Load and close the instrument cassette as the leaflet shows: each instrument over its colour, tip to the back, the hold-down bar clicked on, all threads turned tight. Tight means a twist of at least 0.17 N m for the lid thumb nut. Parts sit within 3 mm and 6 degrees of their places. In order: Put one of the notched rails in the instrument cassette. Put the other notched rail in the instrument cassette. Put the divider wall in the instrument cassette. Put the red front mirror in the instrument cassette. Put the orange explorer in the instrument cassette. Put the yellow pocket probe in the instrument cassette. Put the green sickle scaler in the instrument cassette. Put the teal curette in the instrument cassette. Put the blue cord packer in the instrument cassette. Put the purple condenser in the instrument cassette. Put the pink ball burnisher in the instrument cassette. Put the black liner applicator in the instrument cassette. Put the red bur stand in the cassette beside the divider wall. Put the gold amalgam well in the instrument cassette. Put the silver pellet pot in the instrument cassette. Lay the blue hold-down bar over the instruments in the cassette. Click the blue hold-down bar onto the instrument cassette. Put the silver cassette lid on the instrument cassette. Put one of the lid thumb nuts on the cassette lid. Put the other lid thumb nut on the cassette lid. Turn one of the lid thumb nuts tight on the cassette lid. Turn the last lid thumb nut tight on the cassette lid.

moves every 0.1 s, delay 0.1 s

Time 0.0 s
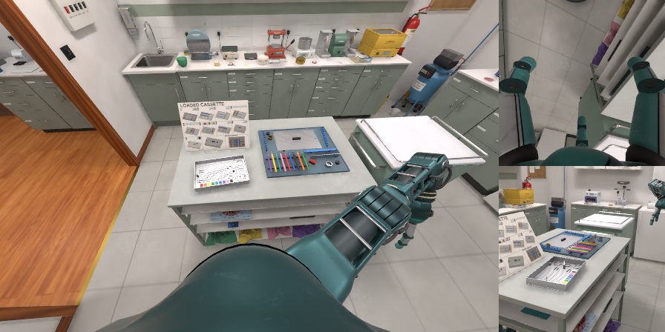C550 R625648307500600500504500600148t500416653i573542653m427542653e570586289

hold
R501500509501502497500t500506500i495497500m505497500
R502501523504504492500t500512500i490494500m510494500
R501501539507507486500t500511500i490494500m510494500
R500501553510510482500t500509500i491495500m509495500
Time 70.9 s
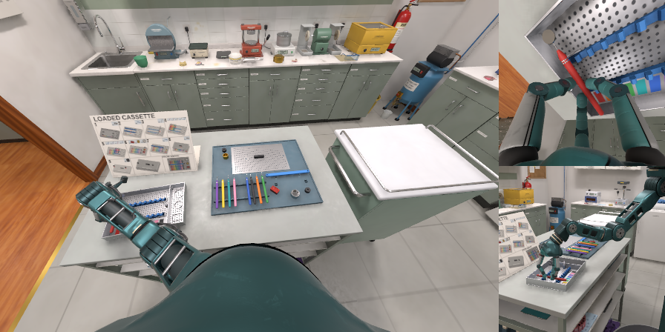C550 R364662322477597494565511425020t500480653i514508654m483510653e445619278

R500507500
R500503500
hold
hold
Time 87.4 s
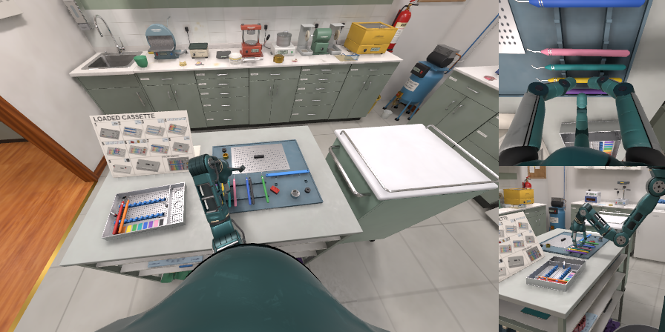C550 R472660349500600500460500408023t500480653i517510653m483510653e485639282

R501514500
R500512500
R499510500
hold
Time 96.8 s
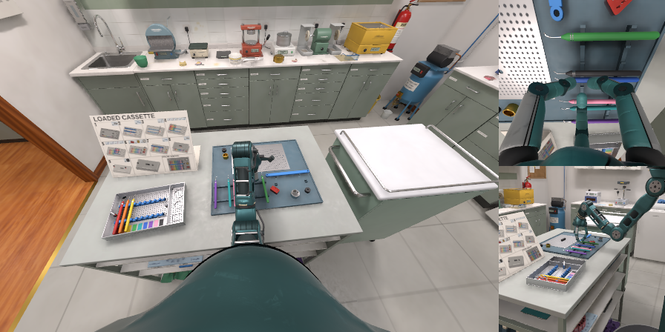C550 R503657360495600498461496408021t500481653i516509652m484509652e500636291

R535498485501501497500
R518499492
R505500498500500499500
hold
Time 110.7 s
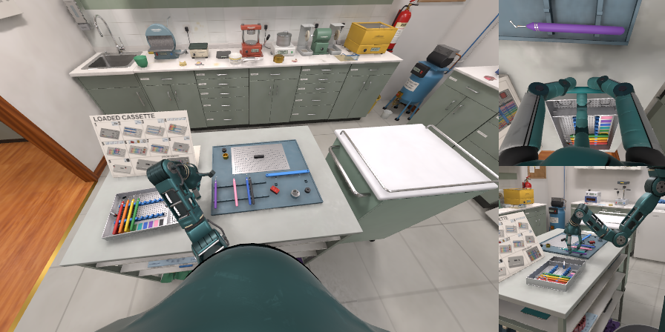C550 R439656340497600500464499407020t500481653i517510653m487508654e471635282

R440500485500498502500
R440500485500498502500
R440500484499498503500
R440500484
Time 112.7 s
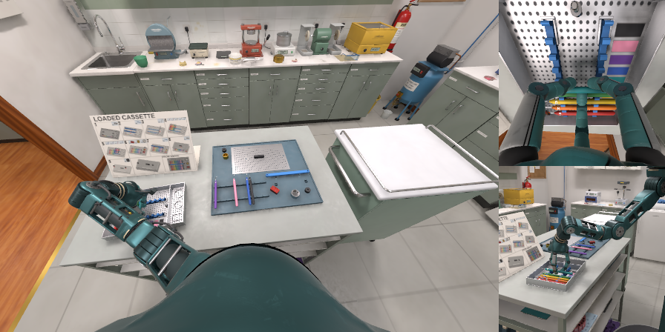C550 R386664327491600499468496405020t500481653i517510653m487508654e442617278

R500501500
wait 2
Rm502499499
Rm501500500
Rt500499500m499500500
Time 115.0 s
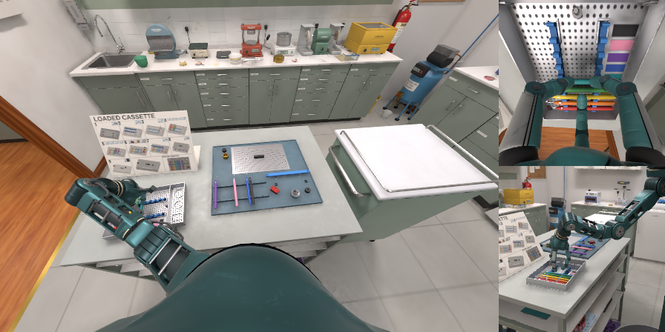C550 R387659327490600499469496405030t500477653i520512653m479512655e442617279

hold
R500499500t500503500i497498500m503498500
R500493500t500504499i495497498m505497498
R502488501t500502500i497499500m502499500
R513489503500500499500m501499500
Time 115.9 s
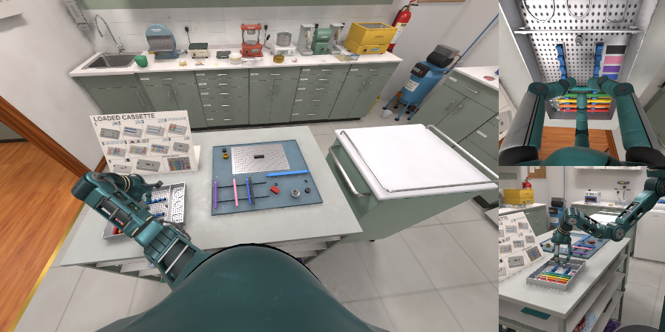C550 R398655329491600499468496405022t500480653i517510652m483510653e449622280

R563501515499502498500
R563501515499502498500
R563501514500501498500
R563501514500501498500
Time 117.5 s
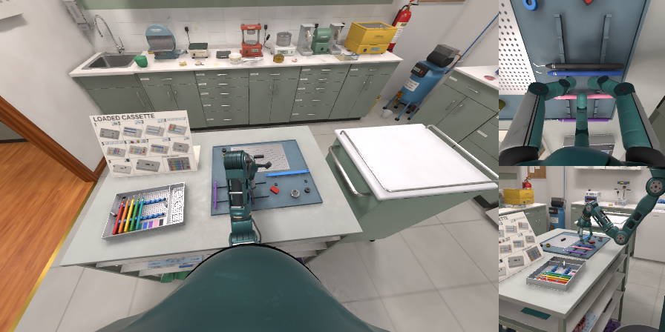C550 R498656352500600499461499408022t500480653i517510652m483510653e496640285

hold
R502510500
R505518501501500500500
R504516500
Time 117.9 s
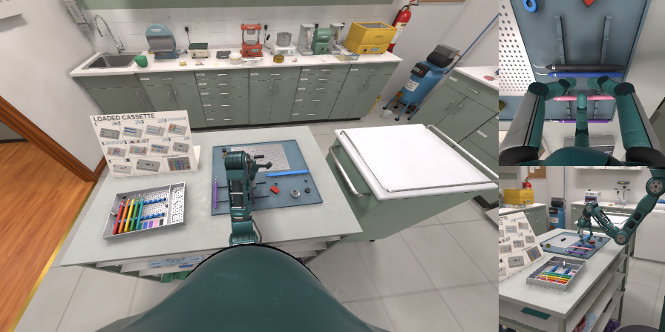C550 R498658352500600499461499408022t500480653i517510652m483510653e497640284

R501509500
R499505500
R498503500
R498502500
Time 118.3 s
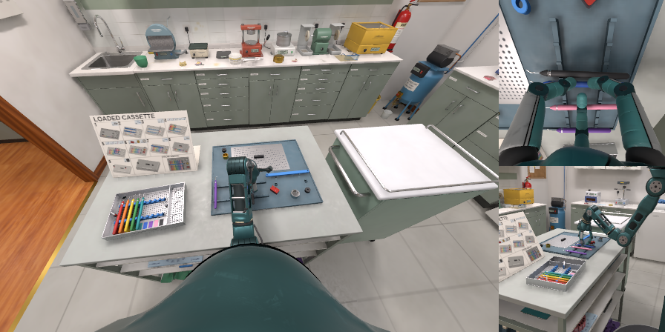C550 R499663352500600500461500408022t500480653i517510652m483510653e497641281

R498502500
R498503500
R499505500
R499505500
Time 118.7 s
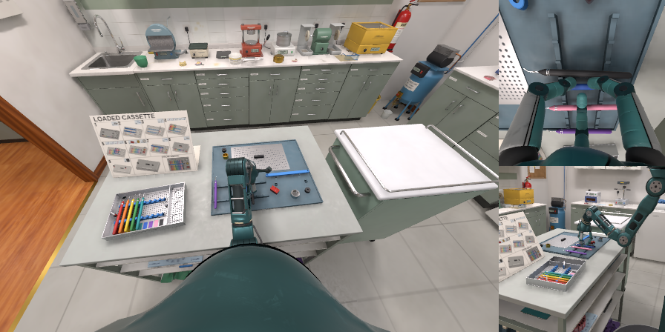C550 R498664352500600500460500408022t500480653i517510652m483510653e497642280

R498504499
hold
R500501500
hold
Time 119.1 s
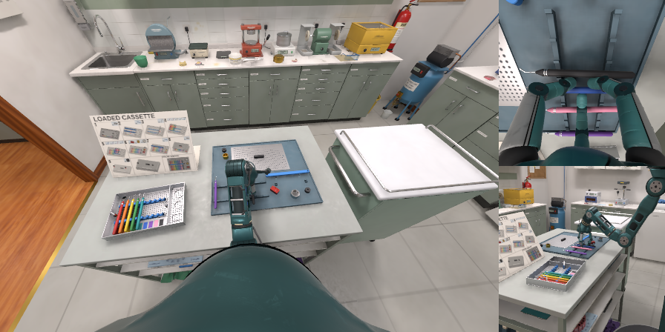C550 R497665352500600500461500408022t500480653i517510652m483510653e497642279

hold
Rm503498501
hold
hold
Rm504498499
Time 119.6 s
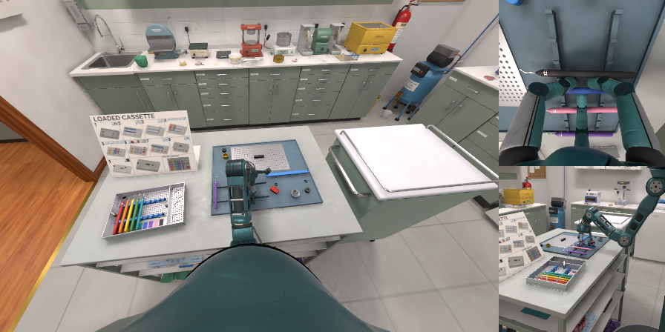C550 R498666352500600500461500408021t500480653i517510652m485509654e497642279

Rm505497498
Rm506497498
Rm506497497
hold
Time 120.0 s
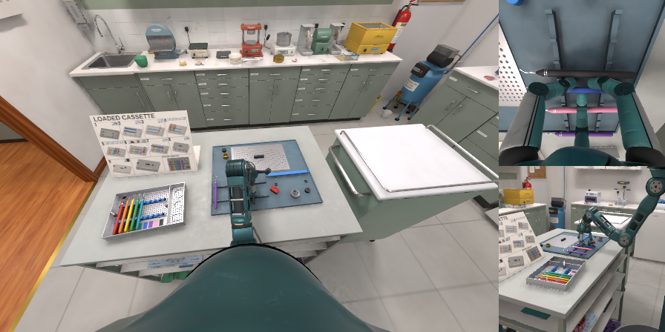C550 R498666352500600500461500408020t500480653i517510652m487507653e497642279

Ri499500500
Rm504498498
hold
hold
R500486500
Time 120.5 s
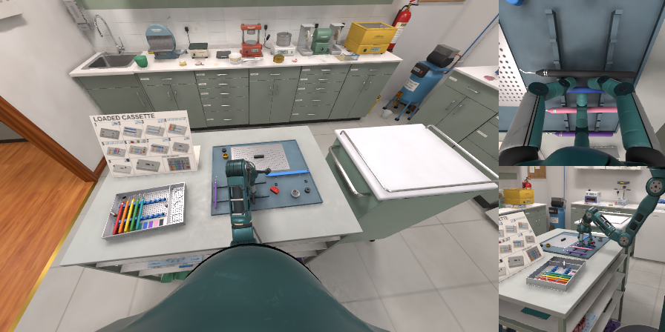C550 R498666352500600500461500408020t500480653i517510652m487507653e497642279

R498472499
R490473498
R479483495
R462491491499499501500
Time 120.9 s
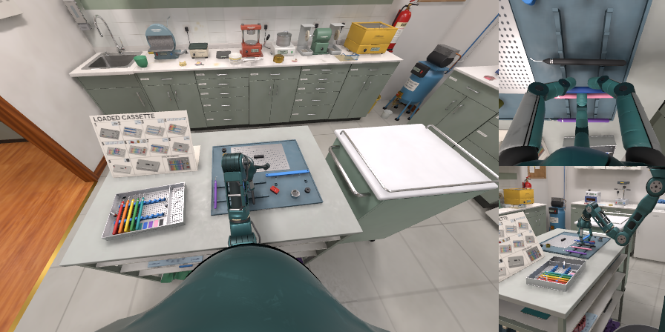C550 R494656351500600501460500408020t500480653i517510652m487507653e495640283

R447497488499498502500
R439500486500497502500
R438501486500498502500
R439500486499498503500
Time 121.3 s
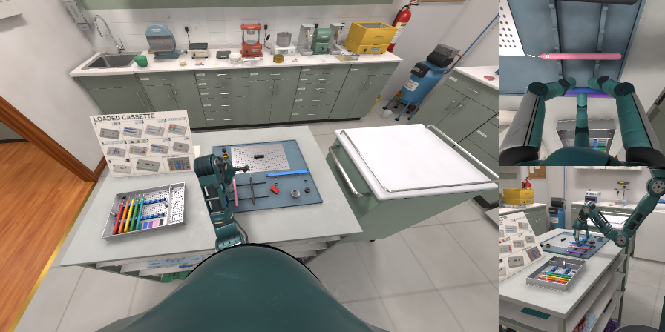C550 R468655345497600500463499407020t500480653i517510652m487507653e484639282

R440499486
R440498486500499502500
R439497486500499502500
R439497485499499502500
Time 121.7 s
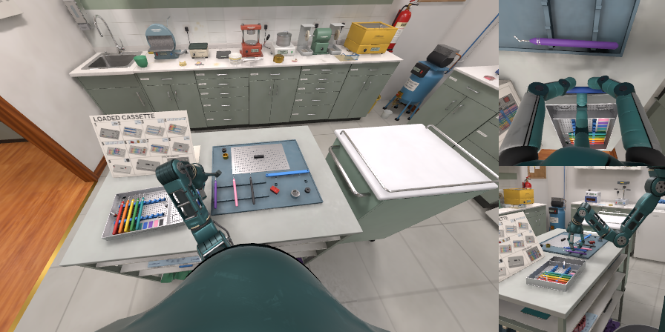C550 R445655340495600500465498406020t500480653i517510652m487507653e475637281

R440498485
R440499486500499501500
R439500486500498502500
R439501486
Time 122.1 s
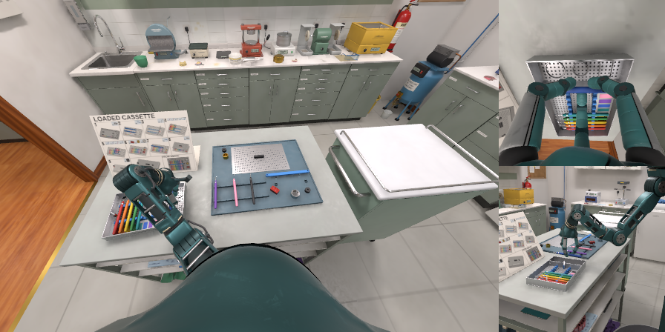C550 R418654334494600499467497406020t500480653i517510652m487507653e461630281

R442503486500499502500
R452503488500499502500
R464503491
R481502496
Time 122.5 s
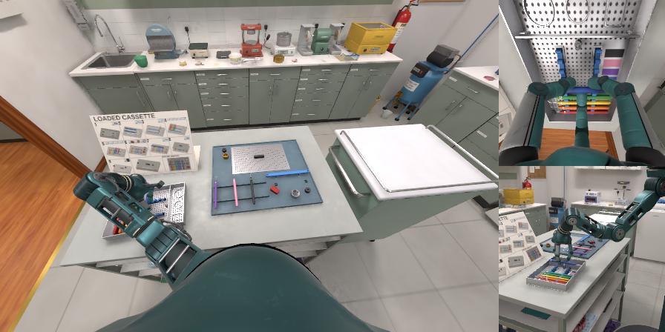C550 R395655328492600499468496405020t500480653i517510652m487507653e447621279

hold
hold
hold
hold
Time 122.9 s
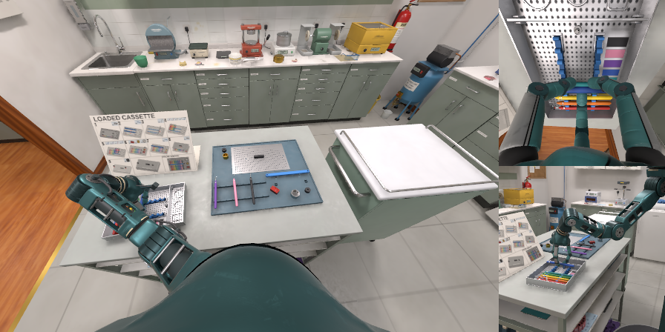C550 R391656328492600499468496405020t500480653i517510652m487507653e444618279

hold
R500506500
R500513500
R500516500
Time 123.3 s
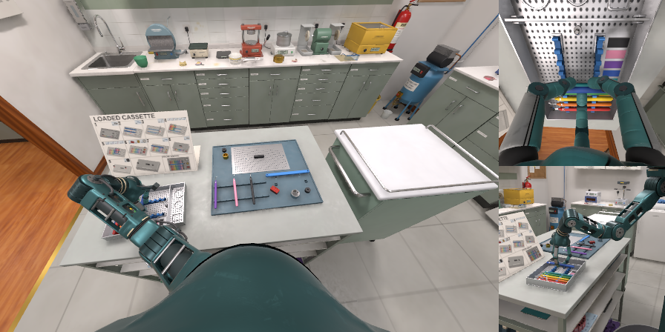C550 R391658328492600499468496405020t500480653i517510652m487507653e445619279

R499515500499500501500
R499513500
R500510501
hold
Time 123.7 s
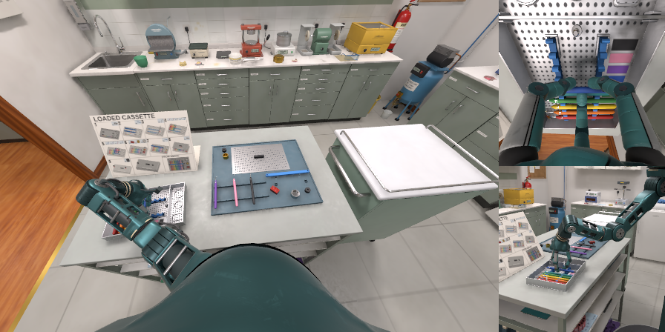C550 R391664328491600498468495405020t500480653i517510652m487507653e446620279

R501501500
hold
hold
Rm503498499
Rm501499500
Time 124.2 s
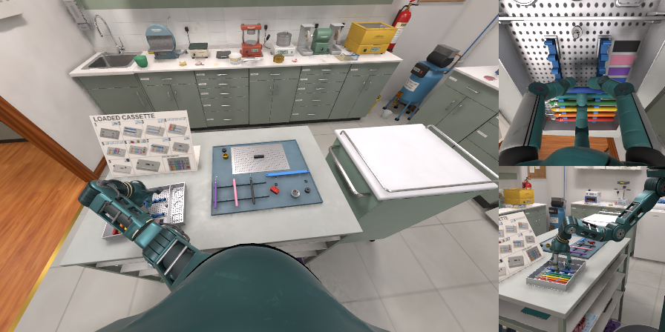C550 R391665328491600498468495405020t500480653i517510652m487507653e446620279

Rt500499500i501500500m499500500
Rt500498500i502501500
Rt500497500m498501499
Rt500497500i503502500m498501499
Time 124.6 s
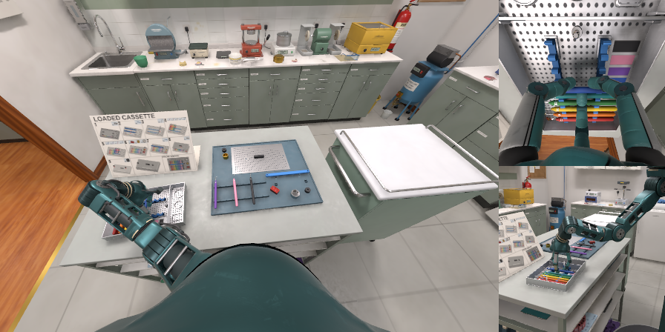C550 R391665328491600498468495405022t500479653i518510652m486508654e446620279

Rm498501500
Ri503502500m498501500
hold
R501500500t500501500i503502501
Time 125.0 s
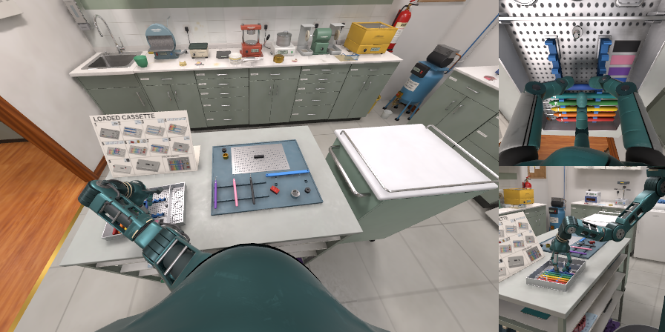C550 R391664328491600498468495405026t500476653i519511652m485509653e446620279

R502500500i503502501m498501501
R502499500
R501497500m500500501
R500489500i499500500m499501500
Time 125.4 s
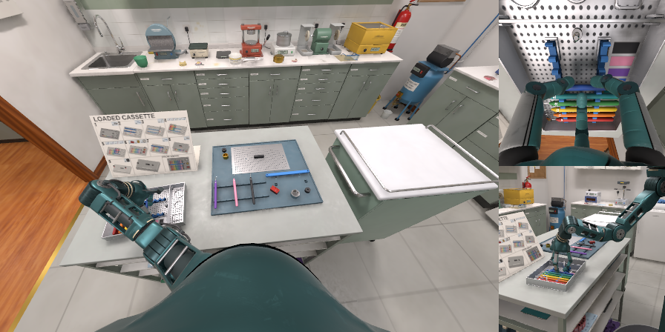C550 R392664328491600498468495405029t500477653i522513652m483510653e446621279

R500482500i497498500m497502499
R500487500m498501499
R500496500
hold
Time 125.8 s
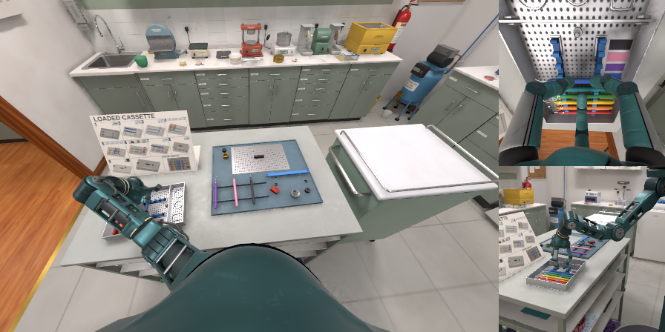C550 R392659328491600498468495405028t500477653i520512653m481511653e445620279

hold
R500493500t500502499i498499499m502499499
R502487500t500506498i494497497m506496497
R509489503t500502499i499499499m502499499
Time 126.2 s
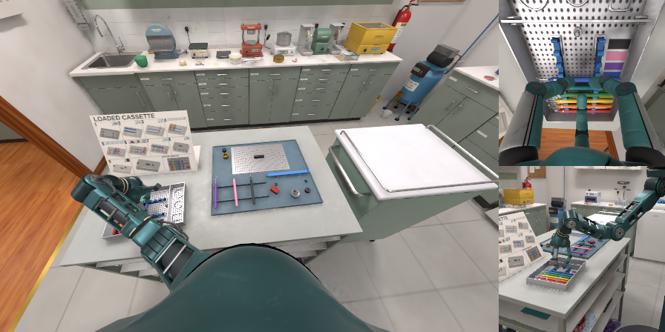C550 R392657328491600498468495405026t500478652i519511652m482510652e445619279

R520494506500500499500t500503499i496498499m504497499
R536498510500501498500t500505498i493496497m507496497
R549500514501502498500t500508497i491495496m509495496
R554501516501502498500t500498501i503502502m497502502
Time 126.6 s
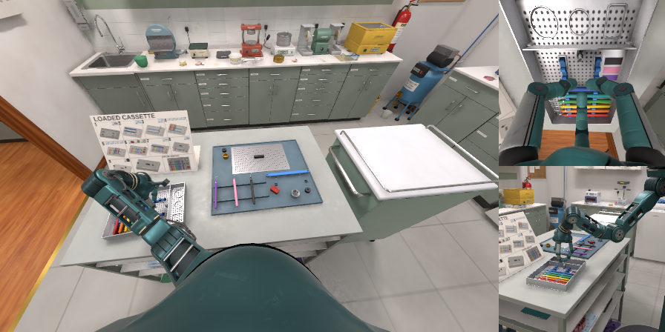C550 R404655331492600498467496406013t500484650i512507650m488507650e450623280

R555502515500502498500
R555502515500502497500t500494503i507504504
R554501516500502497500
R554501516500502497500
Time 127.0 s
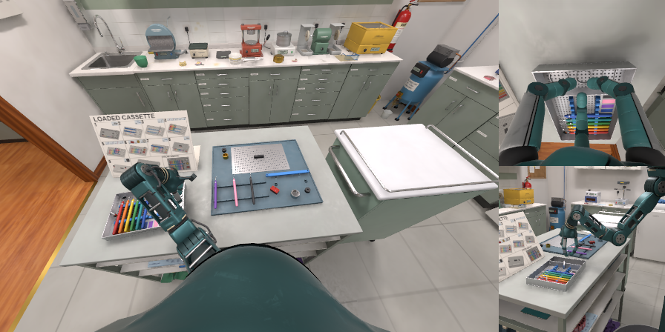C550 R431655339495600499464498407022t500480652i517510652m484509652e465632282

R555502516500502497500
R554502515500502498500
R552501515501502498500
R544501513501502498500
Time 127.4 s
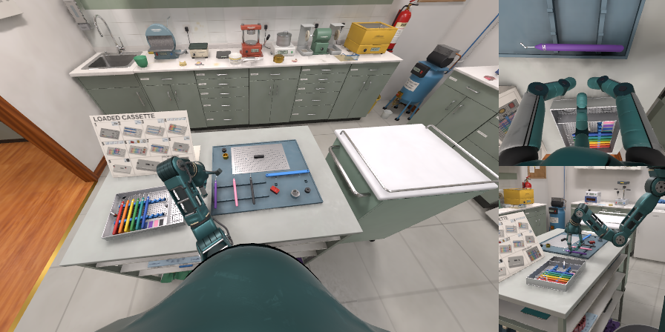C550 R452656344498600499461499408022t500480653i517510652m484509652e474636283

R532501509
R517500505
R505500501500500499500
R500500500
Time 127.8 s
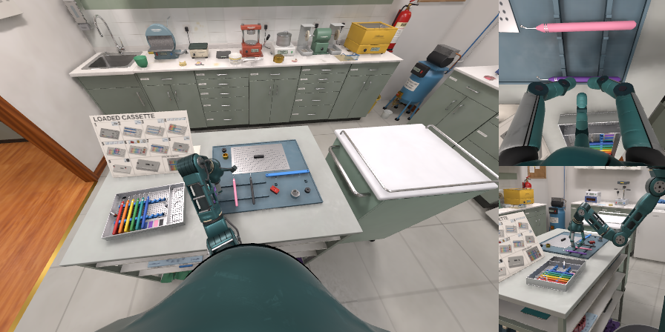C550 R463656348499600500460500408022t500480653i517510652m484509652e481637284

hold
R500501500
R500508500
R501516500
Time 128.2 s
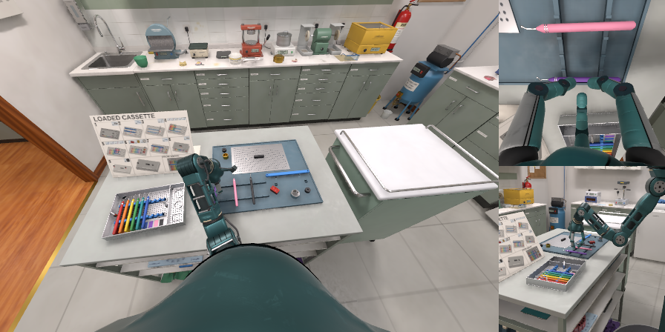C550 R463657348500600500460500408022t500480653i517510652m484509652e481637284

R500517500
R500514500
R499512500
R499510500
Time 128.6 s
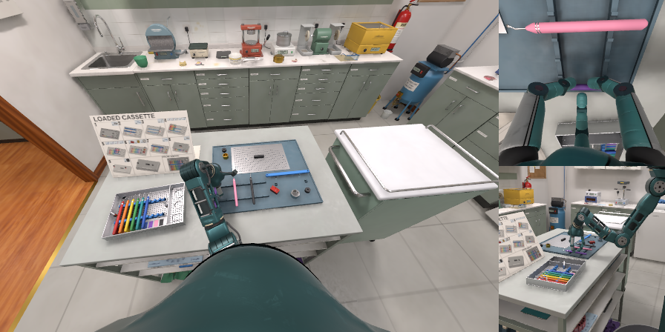C550 R463664348500600500460500408022t500480653i517510652m484509652e482639281

hold
hold
hold
Rm503498500
hold
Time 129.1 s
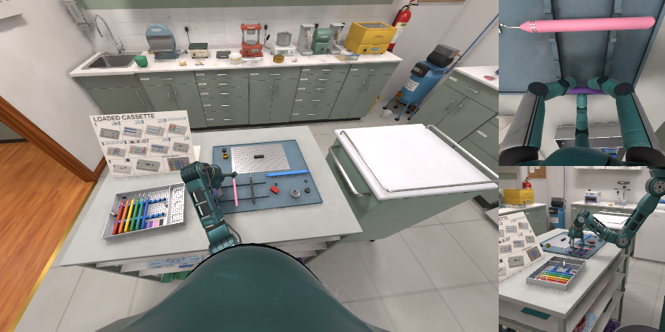C550 R463665348500600500460500408022t500480653i517510652m484509652e483640280

hold
Rm503498500
hold
hold
Rm503498500
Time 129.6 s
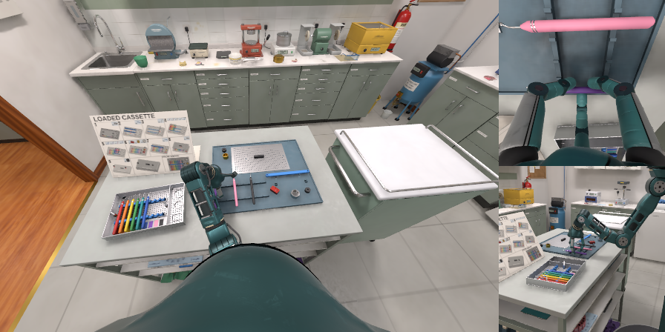C550 R463665348500600500460500408020t500480653i517510653m486508653e483640280

R500501500
hold
Rm503498499
hold
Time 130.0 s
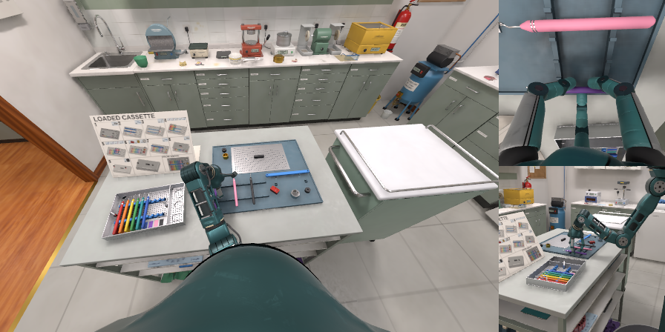C550 R463666348500600500460500408020t500480653i517510653m487508654e483640280

hold
R500486500
R498472500
R490474498
R479483494500499501500
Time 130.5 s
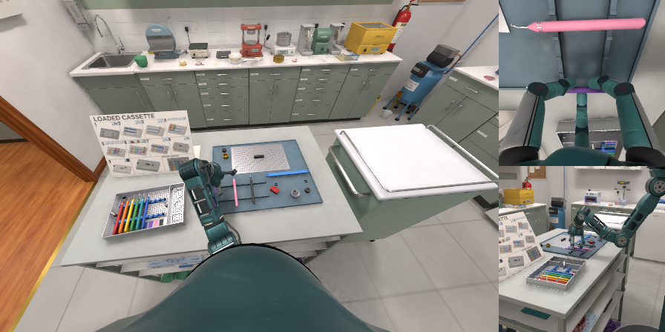C550 R463660348500600500460500408020t500480653i517510653m487508654e481638282

R461491488500498501500
R446497483499498502500
R439500482499498502500
R438500482499498502500
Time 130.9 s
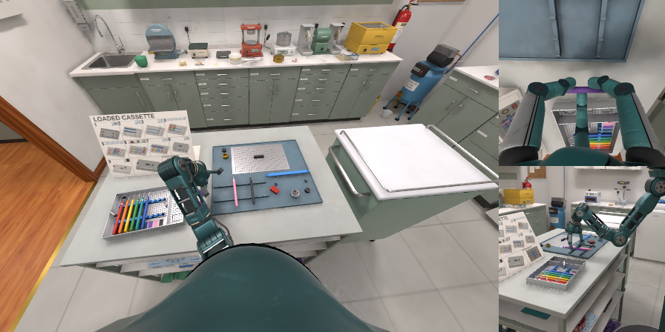C550 R447655343498600500462499407020t500480653i517510653m487508654e473635283

R438499482499498503500
R439498482500498503500
R439499482500498503500
R441500482500498503500
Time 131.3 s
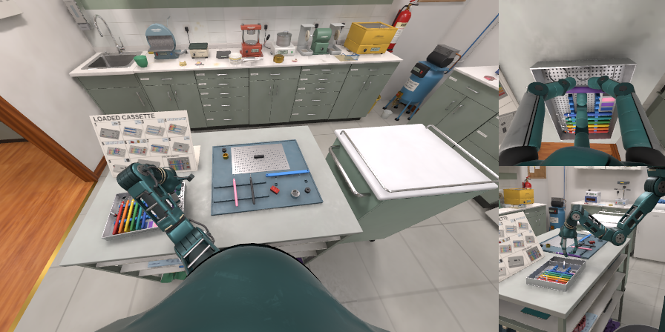C550 R416655334495600499465497406020t500480653i517510653m487508654e456627281

R451501485500498503500
R464502490500498502500
R481502495
R495500499500499501500
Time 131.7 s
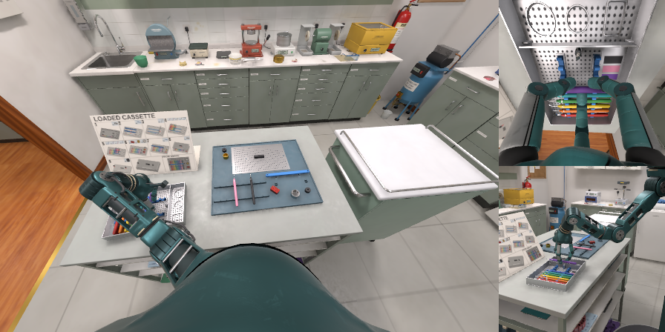C550 R398656329492600499468496405020t500480653i517510653m487508654e448622280

hold
hold
R500500500
hold
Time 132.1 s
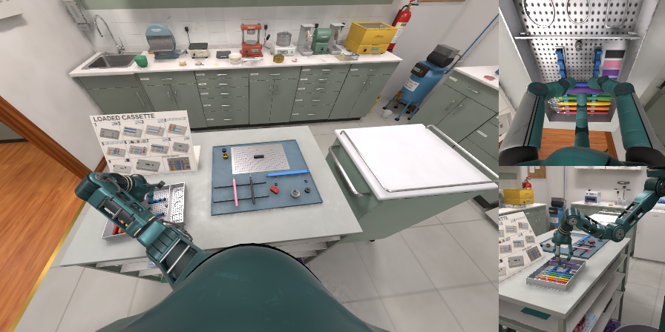C550 R396655329492600499469496405020t500480653i517510653m487508654e447621279

R500504500
R500510500
R500514500
R500516500499501501500
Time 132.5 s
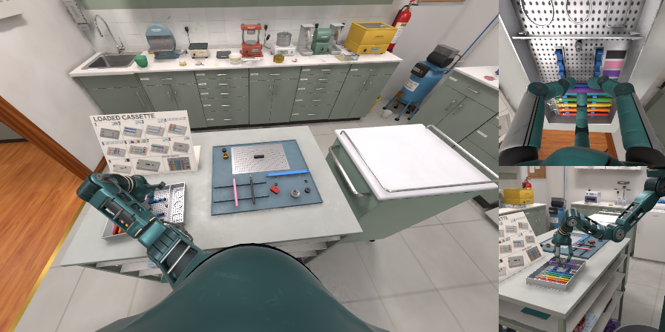C550 R396658329492600499469496405020t500480653i517510653m487508654e448622279

R499514500
R500511500500500500500
R500507500
hold
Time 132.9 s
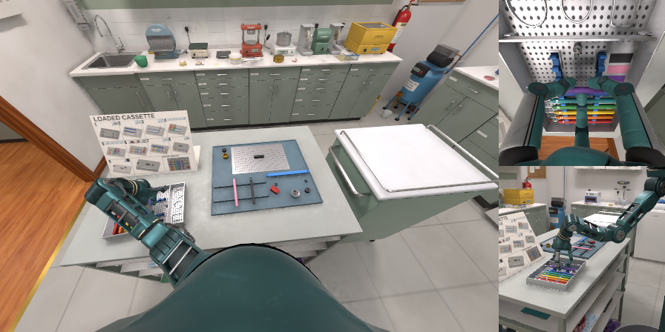C550 R396664329491600498468495405020t500480653i517510653m487508654e449623278

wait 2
Rm501499499
Rm501500500
Rt500499500i501501500m499501500
Rt500498500i502501500m498501500
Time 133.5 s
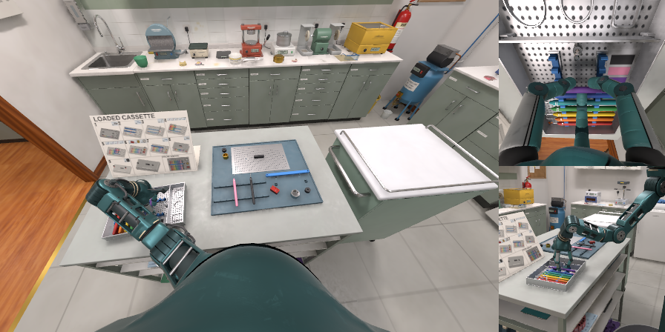C550 R396664329491600498468495405020t500480653i517510653m487508654e449623278

Rt500497500i503502500m497501500
R500500500t500496500i503502500m497502500
Ri504502500m496502500
Rt500499500
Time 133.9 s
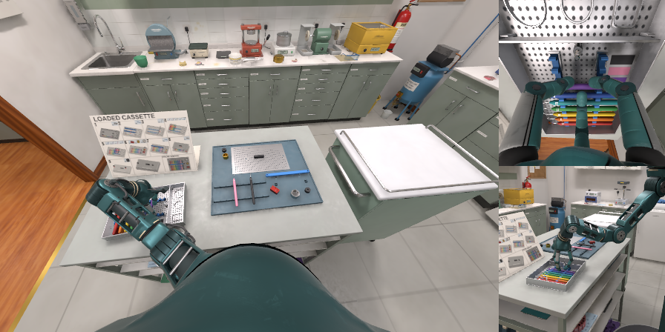C550 R396664329491600498468495405025t500476653i519511652m486508653e449623278

Rt500501500i504502501m496503501
R501500500t500502500i504502501
R502500500i504502501m496502501
R501499499m496502501
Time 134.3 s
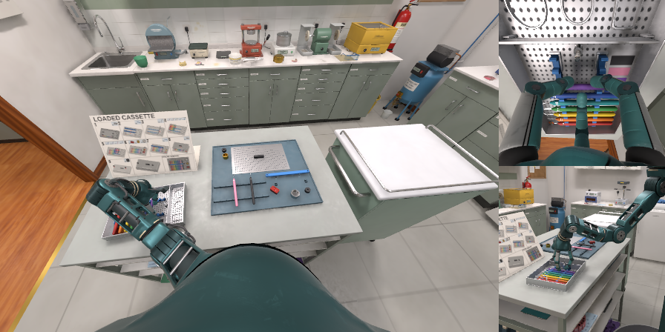C550 R396664329491600498468495405028t500477653i522512652m483510653e449623279

R500494499i501500500m497502501
R500485500i499499500
R500483500i497499500m499500500
Ri496498500m499501499
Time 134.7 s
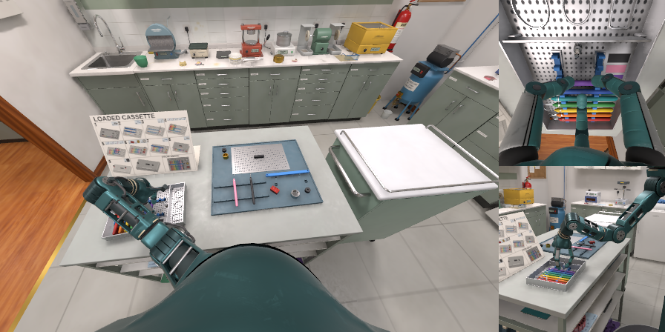C550 R397660329491600498468495405031t500477653i523513653m480511654e449623279

Rm500500499
R500500501m500500499
hold
R500496500t500502499i499499499m503498498
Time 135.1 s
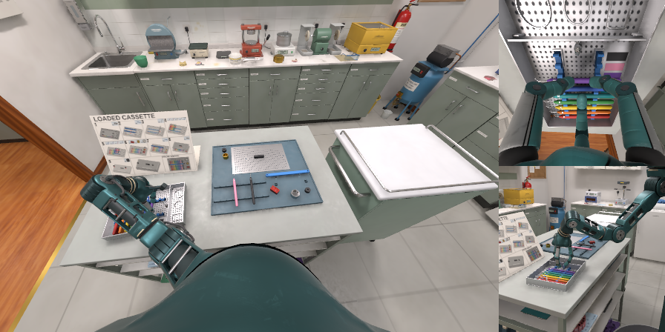C550 R397659329491600498468495405028t500477653i519511653m480511653e449622279

R500491500t500505498i494497498m507496497
R506489501t500503500i498499500m502499500
R516492504t500501499i498499499m502499499
R531496508500501499500t500504499i494497498m505497498
